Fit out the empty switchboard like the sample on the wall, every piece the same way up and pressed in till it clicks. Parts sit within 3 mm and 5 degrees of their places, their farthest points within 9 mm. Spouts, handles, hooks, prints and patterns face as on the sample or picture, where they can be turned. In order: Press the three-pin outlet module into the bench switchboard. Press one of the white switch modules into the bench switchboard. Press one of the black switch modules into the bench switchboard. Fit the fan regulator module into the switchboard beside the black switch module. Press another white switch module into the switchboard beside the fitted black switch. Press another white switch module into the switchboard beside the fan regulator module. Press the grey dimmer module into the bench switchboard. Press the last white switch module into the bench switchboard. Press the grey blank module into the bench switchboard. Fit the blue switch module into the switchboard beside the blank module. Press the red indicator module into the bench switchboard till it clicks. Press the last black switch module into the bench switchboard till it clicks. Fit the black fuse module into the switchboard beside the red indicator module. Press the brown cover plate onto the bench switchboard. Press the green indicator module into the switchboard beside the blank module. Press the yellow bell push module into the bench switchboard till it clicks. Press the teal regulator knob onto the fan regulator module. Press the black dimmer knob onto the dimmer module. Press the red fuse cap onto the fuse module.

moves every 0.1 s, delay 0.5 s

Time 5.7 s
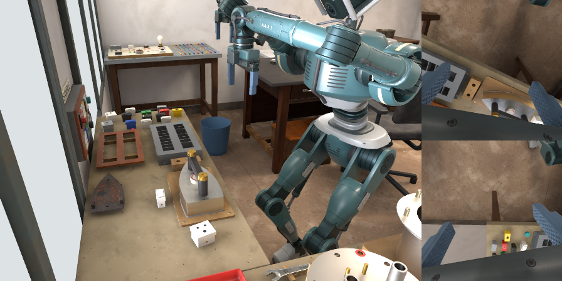C527 R514558626500600500552500414110e520515553 L524575489500600500551500414110e576532436

hold
B503498499
B510493496
B521486492
B531480488
B539474485
B544469483
B548467481
B551465480
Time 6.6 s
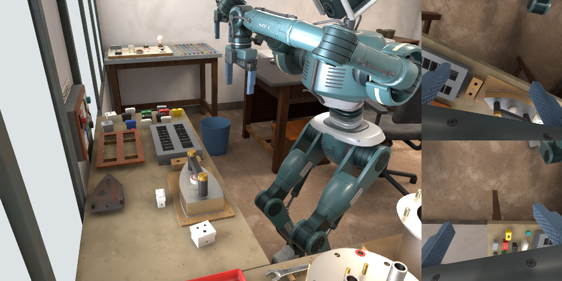C527 R513558627500600500551500414110e518515554 L522574490499600500551500414110e573532437

B550465480
B547467481
B543471483
B536476486
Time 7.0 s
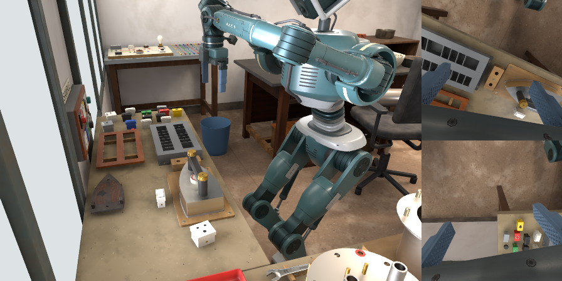C527 R495558634500600500547500412110e500515559 L498575497499600500547500412110e550532440

B527482489
B518488492
B508494497
hold
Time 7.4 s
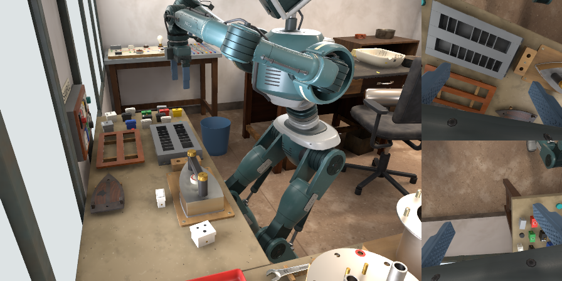C527 R478558643500600500542500409110e476515569 L473575505500600500542500409110e519532447

hold
hold
hold
hold
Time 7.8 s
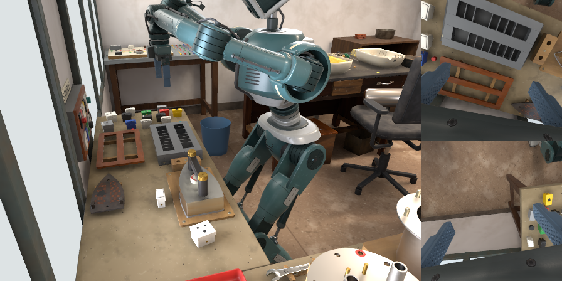C527 R466558649500600500539500408110e462515575 L456575512500600500538500408110e500532452

hold
L501500498
L501500495500500500460
L503500489500500500460
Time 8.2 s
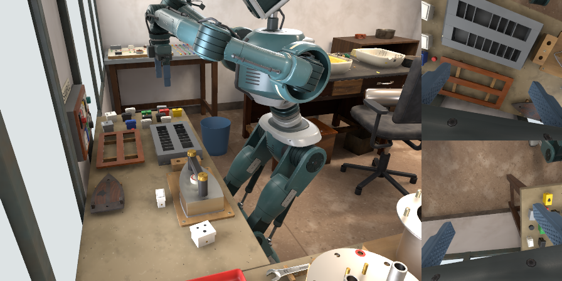C527 R467558649500600500539500408110e462515575 L457575512500600500538500408110e500532452

L506500481500499500460
L508500472500499500460
L510500466500499500466
L511500462
L511500461e519501468
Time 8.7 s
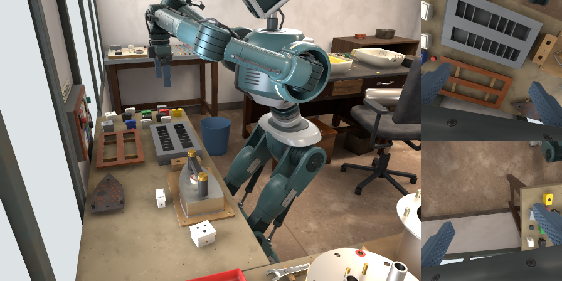C527 R466558649500600500539500408110e462515575 L457575511500600500538500408109e500532451

L511500462
L511499463500499499500
L511500462
L512500461500499500500
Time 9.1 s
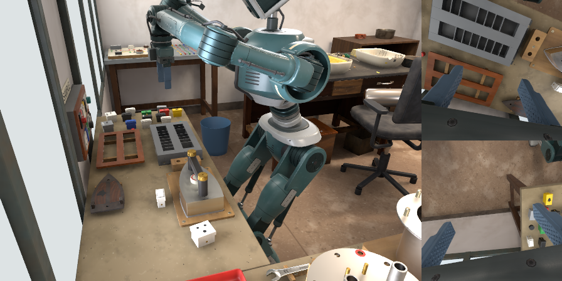C527 R466558649500600500539500408110e462515575 L460575500499600500540500408073e505533440

L512500461499499500500
L511500462
L511500462500499500500e526503479
L511500462
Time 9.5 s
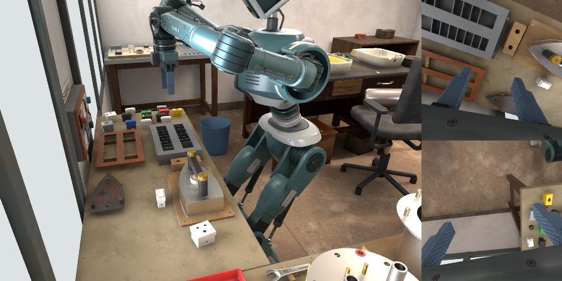C527 R466558649500600500539500408110e462515575 L466575483500600500540501408057e513534427

L511500462500499499500
L511500462
L511500462499499500500
L512500462499498500500
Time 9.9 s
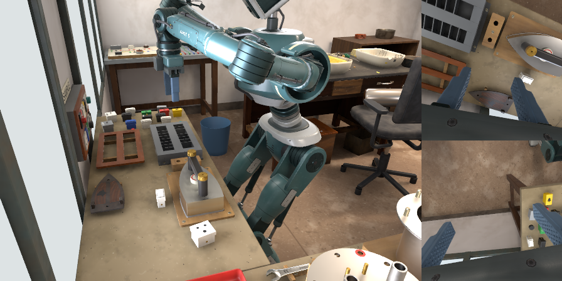C527 R466558649500600500539500408110e462515575 L471575466499600500541500409057e524537416

L512500462
L511500462e524504490
L511500462500499500500e525503491
L511500462
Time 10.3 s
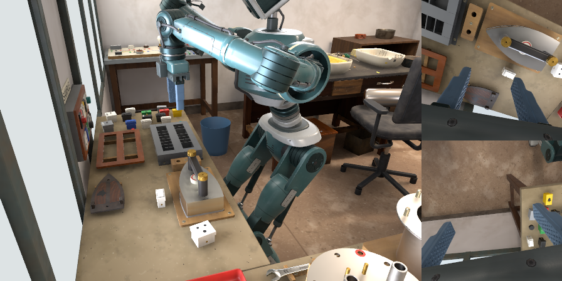C527 R466558649500600500539500408110e462515575 L475575451500600501543501410057e535539408

L511502461
L511505462500499500500
L511510463
L511516462499499500500
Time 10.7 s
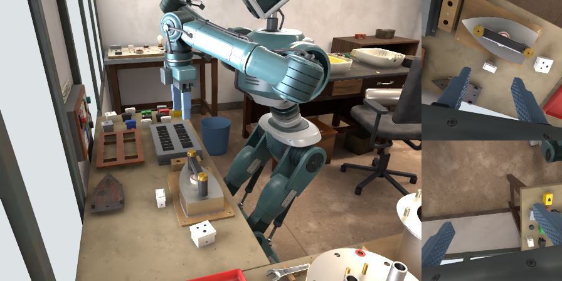C527 R466558649500600500539500408110e462515575 L481575433500600500544500410057e546542403

L511525462499499500500
L511532463
L510537464500499500500
L509539468e514510498
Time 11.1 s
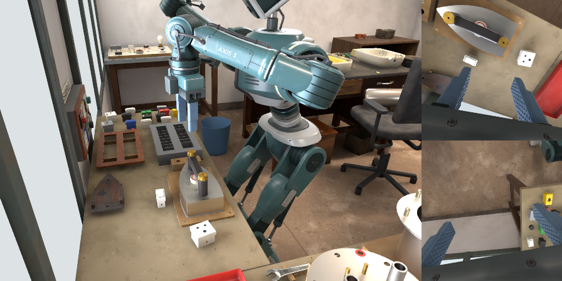C527 R466558649500600500539500408110e462515575 L487576416500600501545501411057e556545400

L507540476e511508499
L505541484e507509499
L502540492e505509500
L501539498500499500500
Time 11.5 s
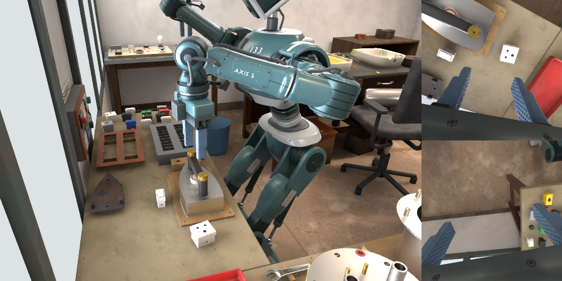C527 R466558649500600500539500408110e462515575 L492586399500600500546500411057e564551398

L501535500
L500531500
L499524500
L500516500
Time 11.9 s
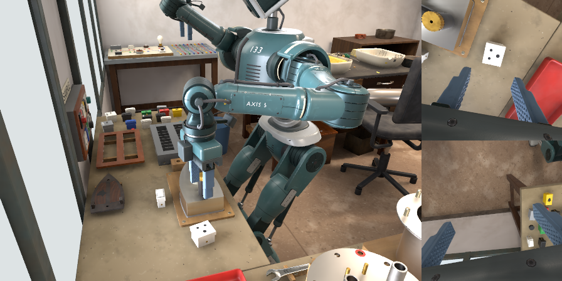C527 R466558649500600500539500408110e462515575 L495604388500600500547500412057e569555397

L500509500
L500504500
hold
hold
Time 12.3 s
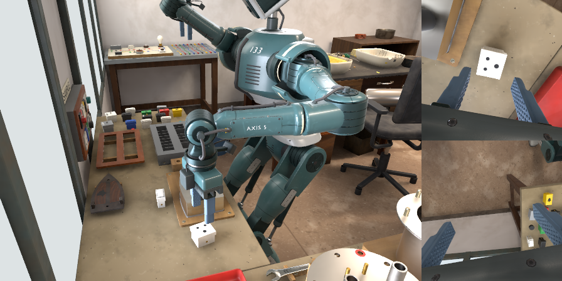C527 R466558649500600500539500408110e462515575 L495618388500600500548500412057e569559397

L500503501
L500507501
L500511501
L500513500
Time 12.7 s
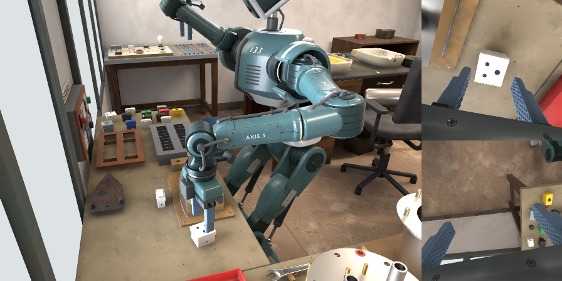C527 R466558649500600500539500408110e462515575 L495624388500600500548500412057e569560397

L500512500
L500510500
L499506500
L499503500
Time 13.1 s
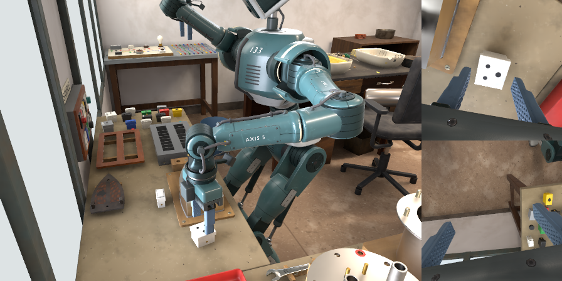C527 R466558649500600500539500408110e462515575 L495627388500600500548500412057e569560397

hold
hold
L500500500500501500478
hold
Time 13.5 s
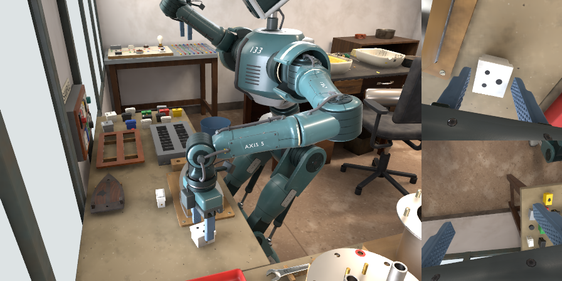C527 R466558649500600500539500408110e462515575 L495631388500600500548500412057e568562397

hold
hold
hold
hold
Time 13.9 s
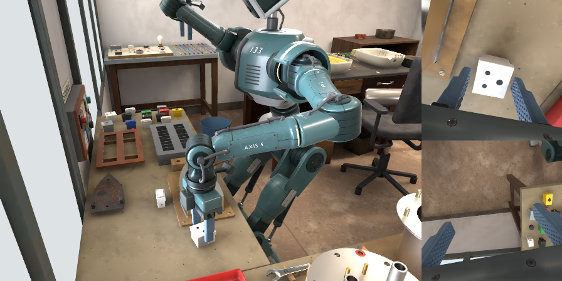C527 R466558649500600500539500408110e462515575 L495632388500600500548500412057e568562397

L500495501
L501488500
L500475500
L500464500
L500457501
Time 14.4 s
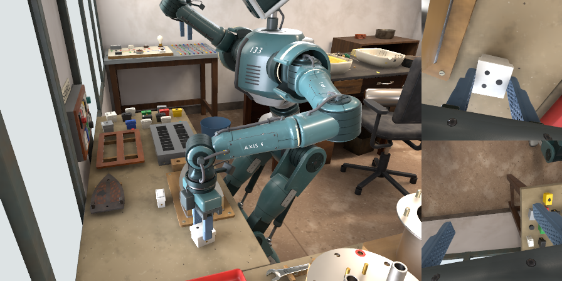C527 R466558649500600500539500408110e462515575 L495632388500600500547500412044e568562397

L499456505500502500500e500487501
L497456517500508500500
L495458530500514500500
L494467544500520500500
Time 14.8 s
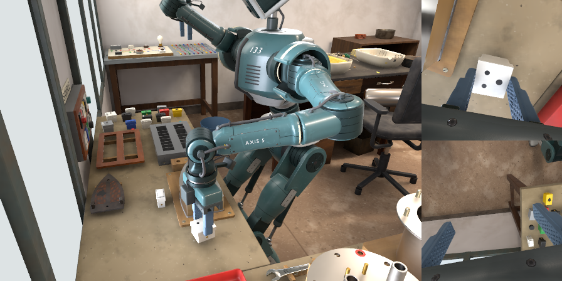C527 R466558649500600500539500408110e462515575 L495628388500600500547500412044e569561397

L492476554500525499500
L491488557500526499500
L491496559500527500500e477493503
L491501558501527500500e475493504
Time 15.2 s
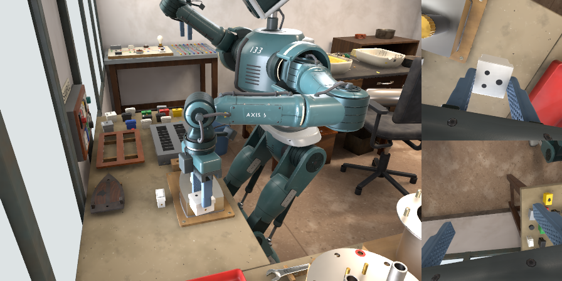C527 R466558649500600500539500408110e462515575 L495609390500600500544500410044e569556397

L491501559501527500500
L491501559501527500500
L491500558501527500500
L491500559501527500500
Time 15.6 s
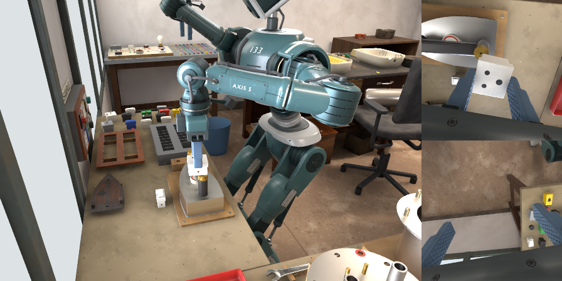C527 R466558649500600500539500408110e462515575 L491596413500600499508499400044e563553398

L491501558500526500500e457493519
L491504559500527500500e455493524
L491508559501527500500
L491521558501526500500
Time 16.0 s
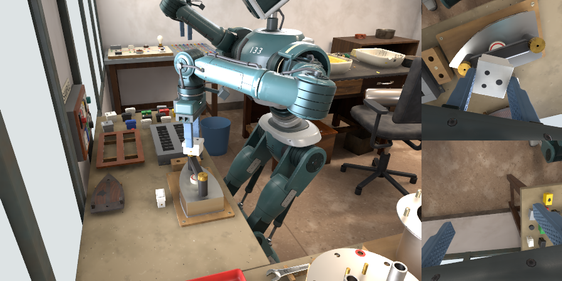C527 R466558649500600500539500408110e462515575 L487596439500600500468500405044e550551400

L491533558501526500500
L492539553500524500500
L493537546500521501500
L495527531501514501500e481512523
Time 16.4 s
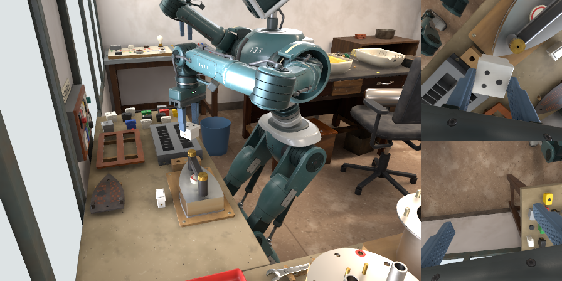C527 R466558649500600500539500408110e462515575 L482597465500600499432500426044e531548408

L497516516501508501500
L498507505
hold
hold
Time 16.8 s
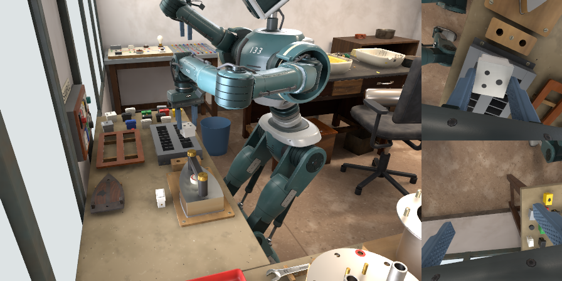C527 R466558649500600500539500408110e462515575 L478609490501600499409500458044e511554423

hold
hold
L501504499
L501509499
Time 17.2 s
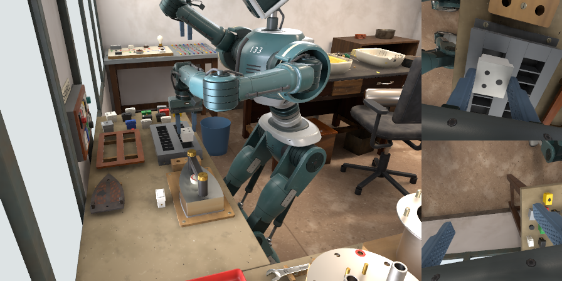C527 R466558649500600500539500408110e462515575 L477618499500600500404500472044e506558430

L501511500
L501512500
L500511500
L500511500
L500513500
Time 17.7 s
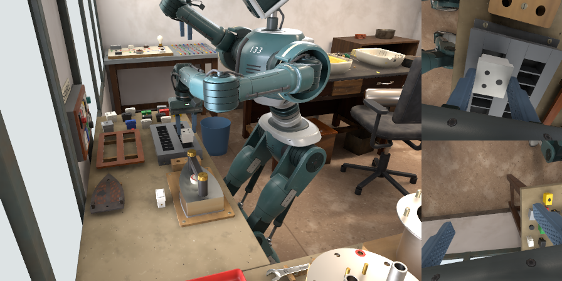C527 R466558649500600500539500408110e462515575 L477619498499600500404499472044e506558430

L500515500
L500515500
L500514500
L500514500
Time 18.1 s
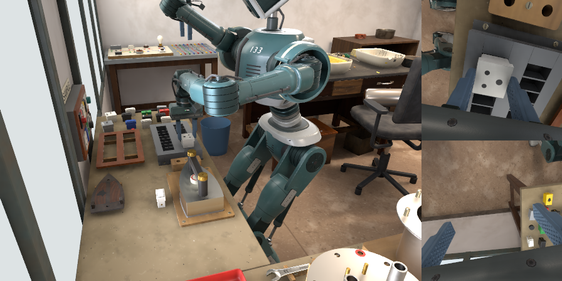C527 R466558649500600500539500408110e462515575 L477624498500600500404500471044e506561430

L500516500
L500517500
hold
hold
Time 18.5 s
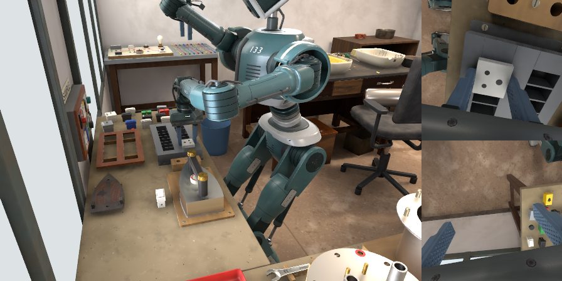C527 R467558649500600500539500408110e462515575 L477629498500600500404500471044e506564430

L500508500
L500501500500500499511
L500499500
hold
hold
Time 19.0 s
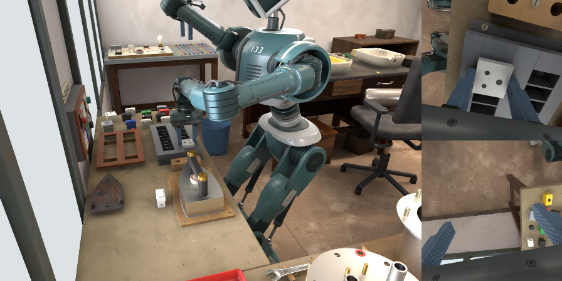C527 R467558649500600500539500408110e462515575 L477629498499600500404499471044e506565430

hold
hold
L500494499
L499487497500498500500
